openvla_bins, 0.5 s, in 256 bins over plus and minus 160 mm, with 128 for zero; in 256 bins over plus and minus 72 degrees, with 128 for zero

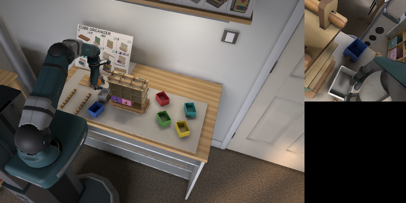R -317 -103 1390, 26 37 89, -46 86 -22, 18, tips 15 31 125, 21 63 125, 4 64 126. Base. Camera 1108, 3 -65 -76

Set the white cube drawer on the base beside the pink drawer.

123 117 142 121 109 117 47 128 128 128 128 128 128 128 128 128 128 128 128
